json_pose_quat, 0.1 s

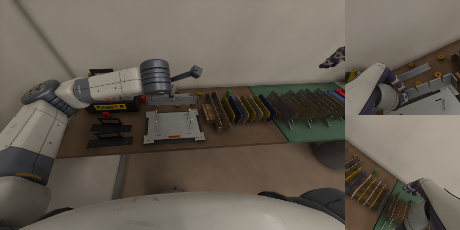R 377 -499 299, 0 0 -100, 100 0 0, 96, tips 15 -12 123, 21 106 124, 4 106 125, -13 107 122, -28 104 102. L 489 -28 140, 10 -21 -97, -99 -9 -8, 0, tips 15 -41 124, 16 -53 125, 6 -45 63, -10 -43 56, -22 -42 51. Base. Head -4 52. Camera 125 -5 479, 62 -4 -78, -7 -100 0
{"right": {"position": [0.377, -0.499, 0.299], "rotation": [0.000, 0.707, 0.707, -0.001], "gripper": 0.096, "thumb": [0.015, -0.012, 0.123], "index": [0.021, 0.106, 0.124], "middle": [0.004, 0.106, 0.125], "ring": [-0.013, 0.107, 0.122], "little": [-0.028, 0.104, 0.102]}, "left": {"position": [0.489, -0.028, 0.140], "rotation": [0.043, 0.729, -0.674, 0.108], "gripper": 0.000, "thumb": [0.015, -0.041, 0.124], "index": [0.016, -0.053, 0.125], "middle": [0.006, -0.045, 0.063], "ring": [-0.010, -0.043, 0.056], "little": [-0.022, -0.042, 0.051]}, "base": [0.000, 0.000, 0.000], "head": [-0.065, 0.899]}

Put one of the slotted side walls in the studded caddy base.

{"right": {"position": [0.378, -0.499, 0.299]}, "left": {"position": [0.489, -0.025, 0.094], "rotation": [0.040, 0.742, -0.662, 0.102], "thumb": [0.016, -0.052, 0.120], "index": [0.018, -0.041, 0.120], "ring": [-0.010, -0.044, 0.055], "little": [-0.022, -0.042, 0.050]}}
